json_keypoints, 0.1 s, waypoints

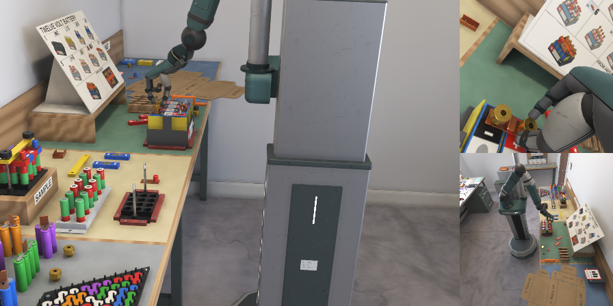R 183 479 954, 1 0 -100, 27 96 1, 11, tips 16 27 125, 16 62 125, 7 45 71. Base. Camera -1415 192 1431, 93 3 -37, 5 -100 4
{"arm": {"points": [182.2, 478.6, 1074.1, 179.3, 464.1, 954.1, 187.6, 494.0, 954.3], "thumb": [16.3, 27.5, 125.0], "index": [15.9, 62.3, 125.5], "middle": [6.7, 44.6, 70.6]}, "base": [0.0, 0.0, 0.000]}

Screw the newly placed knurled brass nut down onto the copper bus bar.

{"arm": {"points": [183.2, 478.9, 1074.2, 179.3, 462.9, 954.3, 188.2, 494.0, 954.2], "thumb": [5.4, 27.8, 124.9], "index": [25.3, 62.7, 125.4], "middle": [6.7, 44.5, 69.8]}, "base": [-0.7, 0.0, -0.001]}
